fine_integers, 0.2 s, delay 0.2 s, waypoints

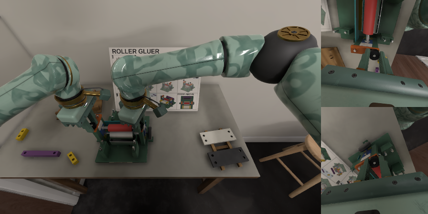R 422 71 149, 0 1 -100, -95 33 0, 24. L 422 234 151, 0 0 -100, -100 8 0, 24. Base. Head 0 49. Camera 167 0 535, 66 0 -75, 0 -100 0
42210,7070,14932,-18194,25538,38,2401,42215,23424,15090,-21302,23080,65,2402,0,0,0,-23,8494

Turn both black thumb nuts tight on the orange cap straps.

42178,7102,14911,-24669,19395,78,3501,42268,23440,15037,-26994,16067,69,3502,-46,15,2,-144,8506
